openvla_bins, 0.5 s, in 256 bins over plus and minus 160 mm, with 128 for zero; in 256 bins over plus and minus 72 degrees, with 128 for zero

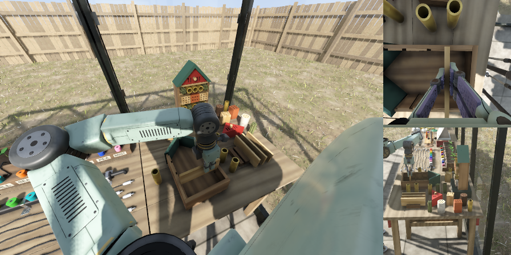R 65 153 512, 13 71 69, 44 59 -68, 8. Base. Camera 562, 0 -76 -65

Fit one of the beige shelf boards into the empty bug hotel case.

127 139 137 128 129 127 12 128 128 128
